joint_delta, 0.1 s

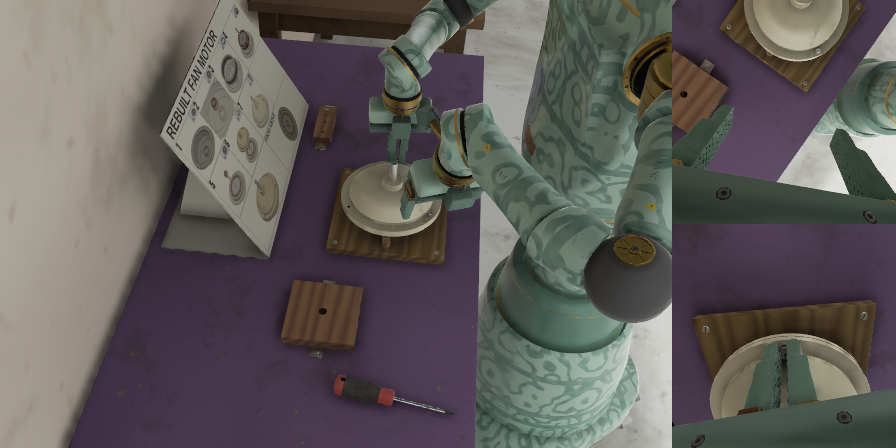R joints 42 24 -62 111 93 -132 29, 365 -88 83, 1 1 -100, -100 4 -1, 8. L joints 91 67 -95 137 107 -77 14, 338 186 226, 7 -34 -94, -98 -21 0, 90. Torso joints 381. Base. Camera 529 1022 1090, -3 -68 -73, -100 4 0

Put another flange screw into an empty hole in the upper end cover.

R490497503490480512482501 L500500500498501500499500 B500500500
